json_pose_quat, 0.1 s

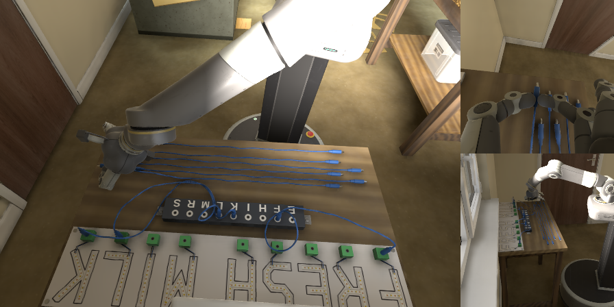R 644 -376 45, 8 -63 -77, -94 -29 15, 3, tips 0 -15 159, 30 109 169, 0 11 161, -30 109 169. Base. Camera 892 53 645, -54 -19 -82, -35 94 2
{"arm": {"position": [0.644, -0.376, 0.045], "rotation": [0.253, 0.771, -0.538, 0.226], "gripper": 0.003, "thumb": [0.000, -0.015, 0.159], "index": [0.030, 0.109, 0.169], "middle": [0.000, 0.011, 0.161], "ring": [-0.030, 0.109, 0.169]}, "base": [0.000, 0.000, 0.000]}

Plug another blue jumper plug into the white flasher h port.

{"arm": {"position": [0.644, -0.376, 0.050], "rotation": [0.254, 0.771, -0.538, 0.226], "gripper": 0.000, "thumb": [0.000, -0.003, 0.151], "index": [0.030, 0.101, 0.174], "middle": [0.000, -0.008, 0.148], "ring": [-0.030, 0.101, 0.174]}}
